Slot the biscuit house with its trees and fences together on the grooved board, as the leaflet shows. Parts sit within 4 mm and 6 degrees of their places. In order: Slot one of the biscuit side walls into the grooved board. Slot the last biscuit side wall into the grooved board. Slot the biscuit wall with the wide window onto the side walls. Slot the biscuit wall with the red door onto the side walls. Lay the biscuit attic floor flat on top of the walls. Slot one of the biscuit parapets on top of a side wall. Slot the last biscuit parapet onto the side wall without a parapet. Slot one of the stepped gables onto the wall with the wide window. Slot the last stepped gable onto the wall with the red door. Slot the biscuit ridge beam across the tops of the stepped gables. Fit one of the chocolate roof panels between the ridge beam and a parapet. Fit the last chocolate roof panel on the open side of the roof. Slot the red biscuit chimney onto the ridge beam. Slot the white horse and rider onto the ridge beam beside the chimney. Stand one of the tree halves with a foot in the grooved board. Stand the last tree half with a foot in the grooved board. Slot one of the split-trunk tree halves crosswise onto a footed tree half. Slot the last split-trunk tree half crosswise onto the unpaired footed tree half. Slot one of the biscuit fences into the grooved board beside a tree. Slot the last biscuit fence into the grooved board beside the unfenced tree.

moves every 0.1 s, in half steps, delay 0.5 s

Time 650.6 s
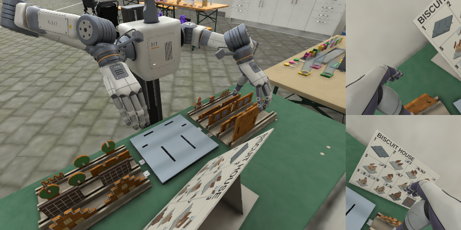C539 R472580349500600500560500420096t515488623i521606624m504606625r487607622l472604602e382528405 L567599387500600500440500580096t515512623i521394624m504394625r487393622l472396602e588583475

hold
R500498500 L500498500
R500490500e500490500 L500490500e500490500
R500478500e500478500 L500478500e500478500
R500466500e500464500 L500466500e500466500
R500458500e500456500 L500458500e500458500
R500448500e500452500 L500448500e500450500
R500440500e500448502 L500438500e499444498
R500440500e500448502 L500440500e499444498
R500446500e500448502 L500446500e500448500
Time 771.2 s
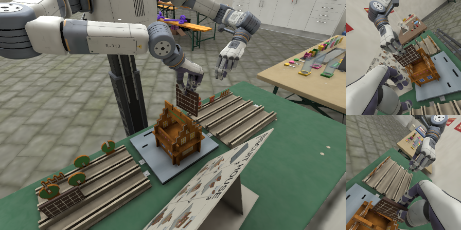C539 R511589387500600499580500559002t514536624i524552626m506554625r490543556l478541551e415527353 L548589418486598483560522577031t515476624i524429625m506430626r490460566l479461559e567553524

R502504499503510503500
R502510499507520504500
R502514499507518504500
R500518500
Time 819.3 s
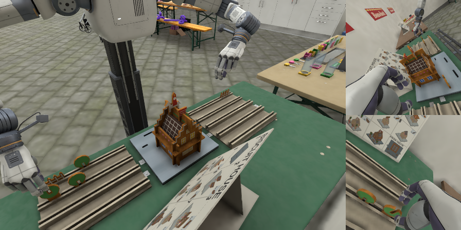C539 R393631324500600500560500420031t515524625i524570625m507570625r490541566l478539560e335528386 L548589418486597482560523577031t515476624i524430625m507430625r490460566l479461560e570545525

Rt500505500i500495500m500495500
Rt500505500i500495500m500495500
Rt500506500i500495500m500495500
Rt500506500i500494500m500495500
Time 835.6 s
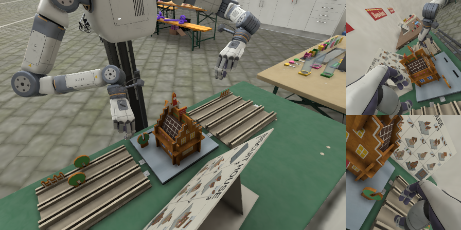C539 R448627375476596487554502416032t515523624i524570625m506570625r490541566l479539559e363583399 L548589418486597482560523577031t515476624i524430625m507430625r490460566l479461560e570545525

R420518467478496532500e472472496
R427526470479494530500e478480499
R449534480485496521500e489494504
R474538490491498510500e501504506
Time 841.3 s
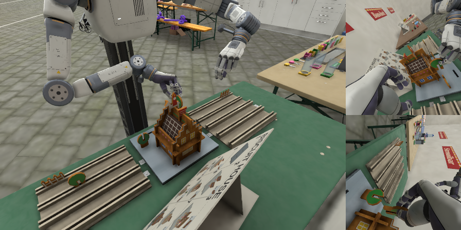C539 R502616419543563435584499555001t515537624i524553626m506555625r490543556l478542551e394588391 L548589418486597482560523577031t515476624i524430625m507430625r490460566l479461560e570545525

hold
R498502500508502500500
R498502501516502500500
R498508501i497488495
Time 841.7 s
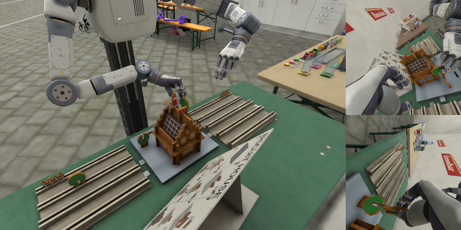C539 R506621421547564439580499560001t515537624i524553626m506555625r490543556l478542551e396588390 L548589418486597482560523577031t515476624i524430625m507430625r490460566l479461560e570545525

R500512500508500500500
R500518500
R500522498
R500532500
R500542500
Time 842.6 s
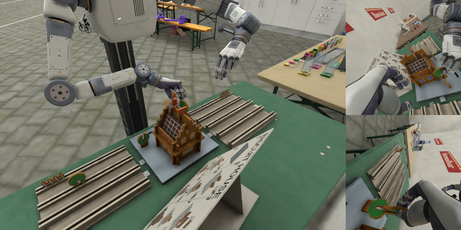C539 R506624421546569444580494559001t514537624i523553626m506554625r490543556l478542551e395588390 L548589418486597482560523577031t515476624i524430625m507430625r490460566l479461560e570545525

R500540502
R500532502
R500520502
hold
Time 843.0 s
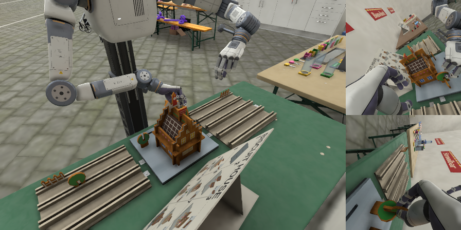C539 R506632421546568444581494559001t514537624i523553626m506554625r490543556l478542551e394589393 L548589418486597482560523577031t515476624i524430625m507430625r490460566l479461560e570545525

hold
R499502498500500502500
hold
hold
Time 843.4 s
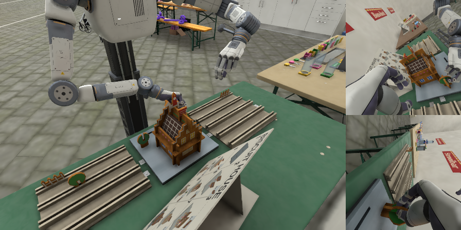C539 R506640421546568444580494559001t514537624i523553626m506554625r490543556l478542551e393591396 L548589418486597482560523577031t515476624i524430625m507430625r490460566l479461560e570545525

hold
Rt503509497i499493497m500496498
R500500498t500501500i500499500m500499500
Rt500498500i500502500m500502500
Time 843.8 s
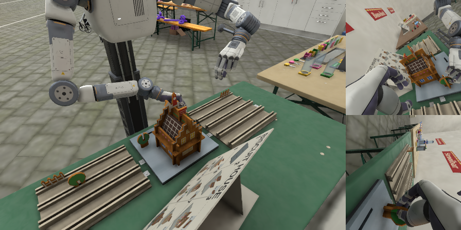C539 R506642421546568444580494559001t514537624i523553626m506554625r490543556l478542551e393592396 L548589418486597482560523577031t515476624i524430625m507430625r490460566l479461560e570545525

Rt500497500i500504500m500504500
Rt501492499i500511499m500510499r500499502l500499501
R500496500t501487499i499519499m500514500r500498504l500499504
R500478500t501491500i500513500r500496505l500499503
R500456500i500506500r500498506l501499505
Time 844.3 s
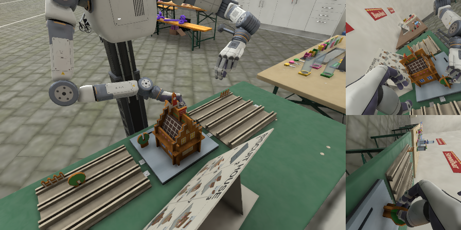C539 R506642421546568444580494559003t514536625i524553626m506555625r490543556l478542551e393592396 L548589418486597482560523577031t515476624i524430625m507430625r490460566l479461560e570545525

R498434500r500500504
R489426493500504500500r500501503l500500503
R463440475500518500500t500501500r500500502l500500502e472488487
R435464454500532502500r500500502
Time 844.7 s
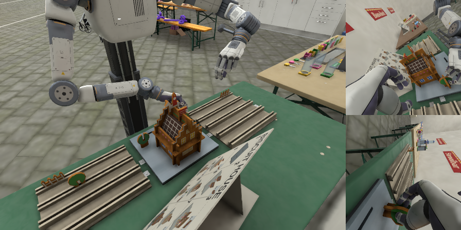C539 R506642421546569444580495559021t515528624i524564625m506565625r490542558l478541552e393591396 L548589418486597482560523577031t515476624i524430625m507430625r490460566l479461560e570545525

R413486440498540501500
R408496437498544501500r500500501l501500501
R408504435498544501500
R408504435498544501500l500499501e432486519
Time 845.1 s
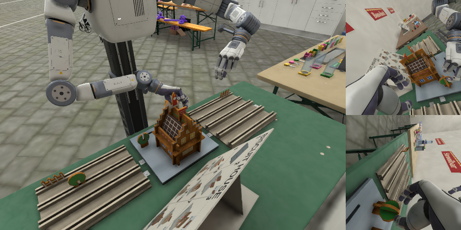C539 R506633421546569444580494559032t515523624i524570625m506570625r490540563l479540557e393589392 L548589418486597482560523577031t515476624i524430625m507430625r490460566l479461560e570545525

R409504433497544503500e438480512
R411504434497544503500e444480511
R411504434497544503500e446478512
R408504435498544501500e451478509
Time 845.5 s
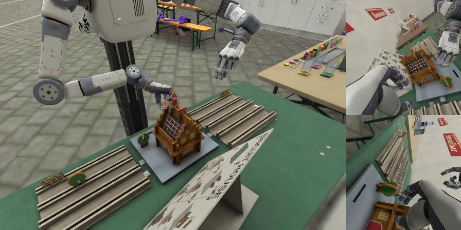C539 R493626412534569436591495542031t515524624i524570625m506570625r490541565l478540559e381588394 L548589418486597482560523577031t515476624i524430625m507430625r490460566l479461560e570545525

R409504433498544501500e453474505
R409504433498544501500e458474504
R412504430497544503500e463472501
R414504428497544503500e468474497
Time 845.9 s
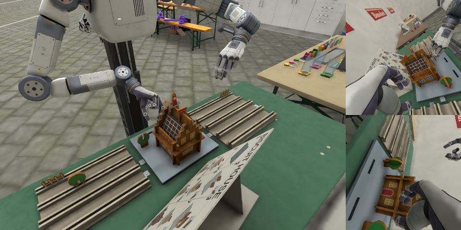C539 R473627398510568428599497511031t515524624i524570625m506570625r490540566l478539560e368584397 L548589418486597482560523577031t515476624i524430625m507430625r490460566l479461560e570545525

R416504421497544503500
R419504417498544501500
R425504410500544502500
R429504407500544502500
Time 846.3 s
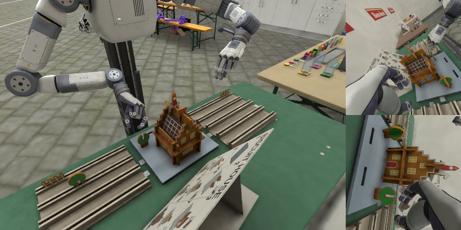C539 R454628385488568427598498483031t515524624i524570625m506570625r490540566l478539560e359579398 L548589418486597482560523577031t515476624i524430625m507430625r490460566l479461560e570545525

R431504399497544503500
R436504397497542503500e501484478
R440510399497540503500e507488477
R445518409500536502500
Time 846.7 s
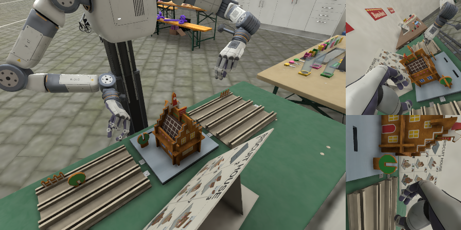C539 R437628371467566433589499455031t515524624i524570625m506570625r490540566l478539560e353574397 L548589418486597482560523577031t515476624i524430625m507430625r490460566l479461560e570545525

R463530440500526502500
R482536471
R497528493
hold
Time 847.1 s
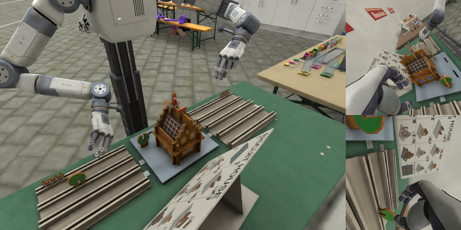C539 R425629355451565443575500434031t515524624i524570625m506570625r490540566l478539560e351571394 L548589418486597482560523577031t515476624i524430625m507430625r490460566l479461560e570545525

hold
hold
R500520500t500505500i500495500m501495500
R502536500502502500500
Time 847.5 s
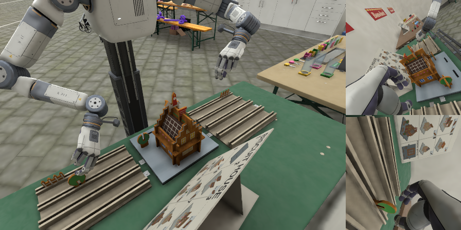C539 R415633341439564454560500420031t515524624i524570625m506570625r490540566l478539560e354571393 L548589418486597482560523577031t515476624i524430625m507430625r490460566l479461560e570545525

R501546502t500505500i500495500m500495500
R502538500502500500500t500504500i500495500m500495500
R502526500t500504500i500495500m500495500
R500512500t500504500i500495500m500495500
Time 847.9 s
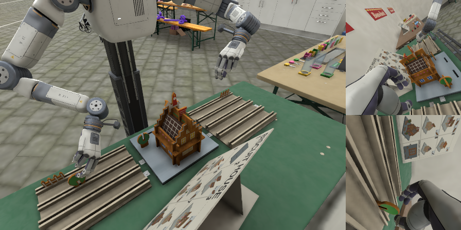C539 R415636340439564454560500420031t515524624i524570625m506570625r490540566l478539560e354572393 L548589418486597482560523577031t515476624i524430625m507430625r490460566l479461560e570545525

Rt500504500i500495500m500495500
Rt500504500i500494500m500495500
Rt500504500i500494500m500495500
Rt500505500i500494500m500495500
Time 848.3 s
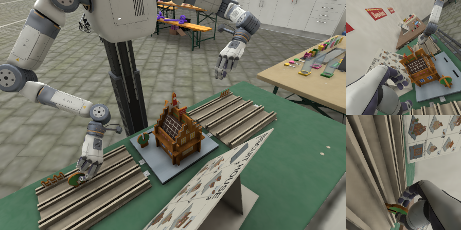C539 R415643340438564455559501419019t515530624i524564626m506564625r490540566l478539560e356575395 L548589418486597482560523577031t515476624i524430625m507430625r490460566l479461560e570545525

Rt499500500i500499500m500495500
Rt500505498i499497498m500498498
Rt501512495i498494497m499496497r500500498l501501498
Rt502519493i498492497m499495496r500500497
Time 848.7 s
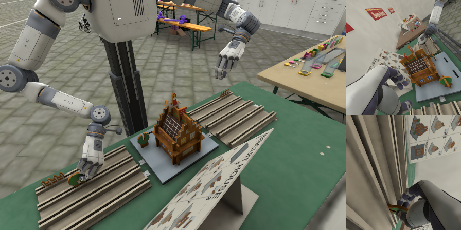C539 R415644340438565455560501420006t515535624i524556626m506557625r490540566l478539560e357576395 L548589418486597482560523577031t515476624i524430625m507430625r490460566l479461560e570545525

R500498500i498491497m499493497r500500497l501501497
R500494500r500500497
R500476500r500500497l500500498
R500458502m500493496r500500497l500500498
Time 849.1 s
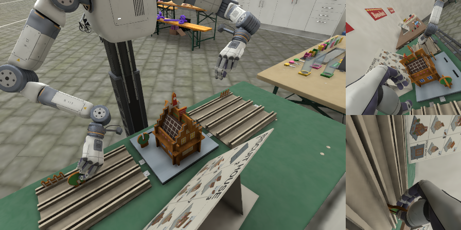C539 R416644340438565455560501420004t515535625i524554626m507554626r490540566l478539560e357576395 L548589418486597482560523577031t515476624i524430625m507430625r490460566l479461560e570545525

R503438505500496502500r500500497l500500498
R507430512500490502500
R521438523500478500500r500501497l500501498e476464482
R530456538500468500500
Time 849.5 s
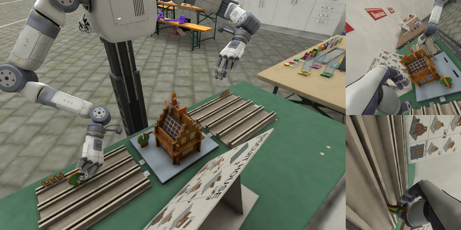C539 R416644340438565455560501420002t515537624i523554626m506554625r490540562l479540556e357575395 L548589418486597482560523577031t515476624i524430625m507430625r490460566l479461560e570545525

R538474546500460500500
R538482548500460500500r499501499l500501498
R538486548500458498500
R538486546500458498500
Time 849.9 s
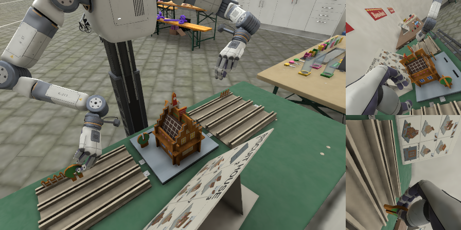C539 R417632341440564453563501422002t515537624i523554626m507554625r490540559l479540554e353571393 L548589418486597482560523577031t515476624i524430625m507430625r490460566l479461560e570545525

R538486546500458500500r500501499
R538486546498458500500
R538486546498458500500
R539486544500458498500
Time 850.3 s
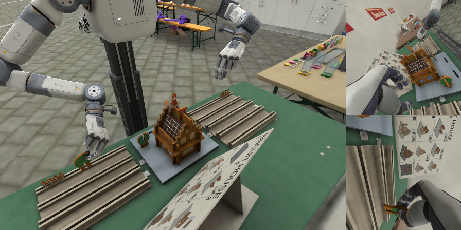C539 R423627348452564441578501438002t515537624i523554626m507554625r490541557l478541552e349566391 L548589418486597482560523577031t515476624i524430625m507430625r490460566l479461560e570545525

R539486544500458498500
R537486544500458498500
R536486546500458498500
R537486544500458500500
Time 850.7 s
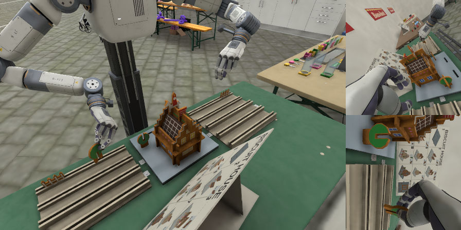C539 R432624358472564428594501465002t515537624i523554626m507554625r490542556l478542551e346562391 L548589418486597482560523577031t515476624i524430625m507430625r490460566l479461560e570545525

R539486544500458500500
R539486542500458500500
R537486542500458498500
R537486542500458498500
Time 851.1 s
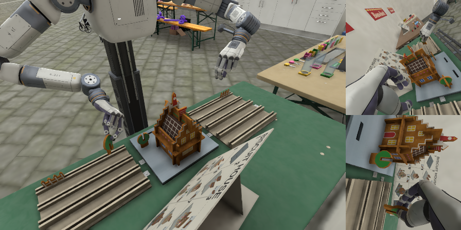C539 R439622365491564424599500488002t515537624i523554626m507554625r490542556l478542551e344558390 L548589418486597482560523577031t515476624i524430625m507430625r490460566l479461560e570545525

R537486542500458498500
R540486540500458498500e511486478
R538494540500458498500
R536502537498460500500
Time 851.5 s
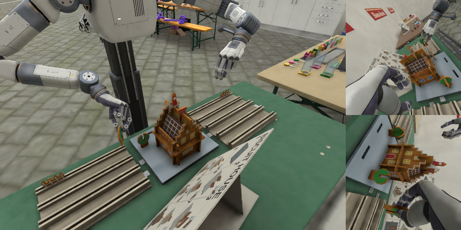C539 R448619374514564424598500519002t515537624i523554626m507554625r490542556l478542551e344555388 L548589418486597482560523577031t515476624i524430625m507430625r490460566l479461560e570545525

R527520527500470500500
R515532516500484500500
R503528505
hold
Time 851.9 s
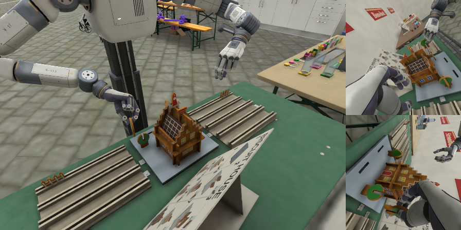C539 R457616383535563431589499545002t515537624i523554626m507554625r490542556l478542551e345553385 L548589418486597482560523577031t515476624i524430625m507430625r490460566l479461560e570545525

hold
R500500500
hold
R500502498502496500500
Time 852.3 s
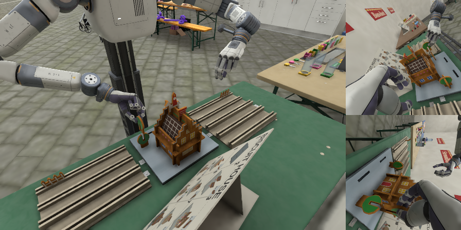C539 R461620388546563438580499559002t515537624i523554626m507554625r490542556l478542551e347554383 L548589418486597482560523577031t515476624i524430625m507430625r490460566l479461560e570545525

R499504496506488501500
R497508495508484502500
R497514497
R498518500
R500520502
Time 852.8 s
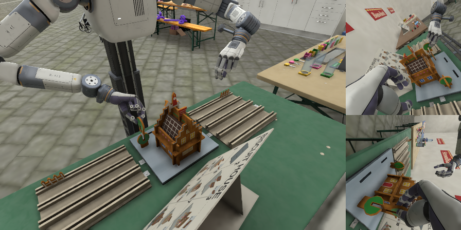C539 R461621388547563438580499559002t515537624i523554626m507554625r490542556l478542551e348555384 L548589418486597482560523577031t515476624i524430625m507430625r490460566l479461560e570545525

R500526500
R500536500
R500546500
R500550500
